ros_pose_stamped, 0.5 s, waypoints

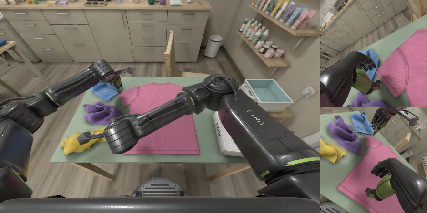R 321 118 116, 0 -1 -100, 99 12 0, 46, tips 15 18 124, 21 78 125, 4 79 125, -12 80 122, -27 82 109. L 612 235 89, -1 0 -100, -97 -24 1, 39, tips 15 -21 123, 21 -75 125, 4 -76 125, -12 -79 122, -27 -87 110. Base. Head 0 52. Camera 99 3 579, 61 0 -79, 0 -100 0
right_pose: {position: {x: 0.3212, y: 0.1181, z: 0.1163}, orientation: {x: 0.663, y: 0.748, z: -0.005, w: 0.002}}
right_gripper: {position: 0.0458}
right_thumb: {thumb_x: 0.0153, thumb_y: 0.0179, thumb_z: 0.1244}
right_index: {index_x: 0.0208, index_y: 0.0781, index_z: 0.1252}
right_middle: {middle_x: 0.0040, middle_y: 0.0793, middle_z: 0.1253}
right_ring: {ring_x: -0.0122, ring_y: 0.0799, ring_z: 0.1216}
right_little: {little_x: -0.0273, little_y: 0.0817, little_z: 0.1095}
left_pose: {position: {x: 0.6124, y: 0.2350, z: 0.0886}, orientation: {x: 0.787, y: -0.618, z: -0.001, w: 0.004}}
left_gripper: {position: 0.0392}
left_thumb: {thumb_x: 0.0154, thumb_y: -0.0214, thumb_z: 0.1235}
left_index: {index_x: 0.0209, index_y: -0.0752, index_z: 0.1247}
left_middle: {middle_x: 0.0041, middle_y: -0.0761, middle_z: 0.1248}
left_ring: {ring_x: -0.0122, ring_y: -0.0794, ring_z: 0.1215}
left_little: {little_x: -0.0271, little_y: -0.0870, little_z: 0.1098}
base: {forward: 0.0000, left: 0.0000, turn_left: 0.000}
head: {pan: -0.001, tilt: 0.906}

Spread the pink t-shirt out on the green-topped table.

right_pose: {position: {x: 0.3102, y: 0.1606, z: 0.0512}, orientation: {x: 0.659, y: 0.752, z: -0.002, w: 0.004}}
right_gripper: {position: 0.0481}
right_thumb: {thumb_x: 0.0153, thumb_y: 0.0148, thumb_z: 0.1244}
right_index: {index_x: 0.0208, index_y: 0.0790, index_z: 0.1252}
right_middle: {middle_x: 0.0040, middle_y: 0.0790, middle_z: 0.1252}
right_little: {little_x: -0.0273, little_y: 0.0806, little_z: 0.1094}
left_pose: {position: {x: 0.6162, y: 0.2369, z: 0.0513}, orientation: {x: 0.790, y: -0.613, z: -0.003, w: 0.001}}
left_gripper: {position: 0.0481}
left_thumb: {thumb_x: 0.0145, thumb_y: -0.0156, thumb_z: 0.1245}
left_index: {index_x: 0.0208, index_y: -0.0785, index_z: 0.1257}
left_middle: {middle_x: 0.0033, middle_y: -0.0784, middle_z: 0.1254}
left_ring: {ring_x: -0.0122, ring_y: -0.0792, ring_z: 0.1215}
left_little: {little_x: -0.0272, little_y: -0.0813, little_z: 0.1091}
base: {forward: -0.0001, left: -0.0001, turn_left: 0.000}
